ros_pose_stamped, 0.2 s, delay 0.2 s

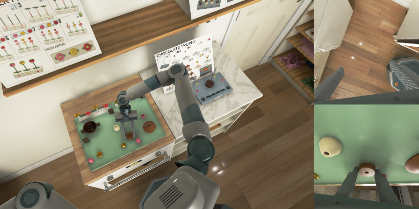R 480 -214 893, -37 49 -79, -80 -60 0, 46. L 560 554 1071, 0 0 -100, 0 -100 0, 128. Base. Camera 119 8 2063, 25 -38 -89, -85 -52 -2
right_pose: {position: {x: 0.4805, y: -0.2137, z: 0.8933}, orientation: {x: -0.846, y: 0.421, z: 0.293, w: 0.145}}
right_gripper: {position: 0.0457}
left_pose: {position: {x: 0.5597, y: 0.5541, z: 1.0713}, orientation: {x: -1.000, y: 0.000, z: 0.001, w: 0.000}}
left_gripper: {position: 0.1280}
base: {forward: 0.0000, left: 0.0000, turn_left: 0.000}

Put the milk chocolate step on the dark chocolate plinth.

right_pose: {position: {x: 0.4794, y: -0.2167, z: 0.9121}, orientation: {x: -0.846, y: 0.421, z: 0.293, w: 0.145}}
right_gripper: {position: 0.0386}
left_pose: {position: {x: 0.5595, y: 0.5541, z: 1.0714}, orientation: {x: -1.000, y: 0.000, z: 0.000, w: 0.000}}
base: {forward: 0.0001, left: 0.0000, turn_left: 0.000}
